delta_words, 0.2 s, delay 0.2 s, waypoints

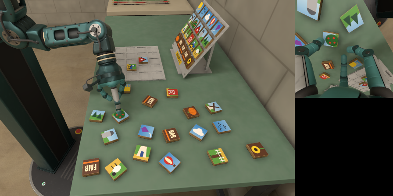R -117 497 512, 2 100 3, -34 -2 94, 49, tips 0 -65 153, 15 8 151, -15 8 151. Base. Camera 1378, 1 69 72, 100 -1 0

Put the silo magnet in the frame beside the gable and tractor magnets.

R left 10 down 10 near 90 tipnear 1 ccw 1 open 1i500500500m500500500 B500500500
